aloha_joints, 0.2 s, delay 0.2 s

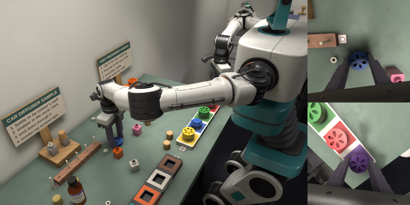R joints 85 37 -93 135 -98 89 52, 284 -111 860, 0 0 -100, 72 -69 0, 49. L joints 99 57 -119 84 -82 70 -145, 496 394 815, 0 0 -100, 19 -98 0, 49. Torso joints 329. Base. Camera -109 881 1538, 51 -64 -58, -80 -60 -5
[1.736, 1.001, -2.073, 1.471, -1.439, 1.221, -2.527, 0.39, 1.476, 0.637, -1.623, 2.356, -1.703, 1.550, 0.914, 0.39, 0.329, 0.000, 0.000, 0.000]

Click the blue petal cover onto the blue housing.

[1.780, 1.020, -2.058, 1.499, -1.436, 1.275, -2.527, 0.30, 1.471, 0.637, -1.629, 2.359, -1.713, 1.548, 0.908, 0.47, 0.329, 0.000, 0.000, 0.000]
